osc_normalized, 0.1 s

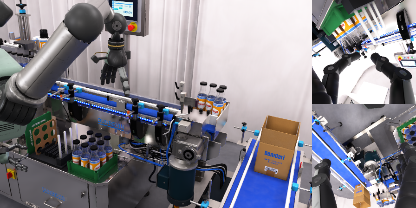R 446 -191 729, 0 1 -100, 0 100 1, 126, tips 0 -75 145, 23 74 147, 0 74 147, -23 74 147. L 207 459 161, 99 -13 -7, 14 79 60, 19, tips 0 22 145, 23 -103 129, 0 -14 147, -23 -102 129. Base. Camera -91 -1161 1146, 55 73 -40, 81 -59 4

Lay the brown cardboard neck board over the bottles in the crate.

[0.000, 0.000, 0.000, 0.000, 0.000, 0.000, -1.00, 0.000, 0.000, 0.000, 0.000, 0.000, 0.000, 0.000, 0.000, 0.000, 0.000, 0.000, 0.000, 0.033, 0.022, -0.011, -0.082, -0.023, 0.070, 0.89, 0.000, 0.000, 0.000, 0.000, 0.000, 0.000, 0.000, 0.000, 0.000, 0.000, 0.000, 0.000, 0.000, 0.000, 0.000]
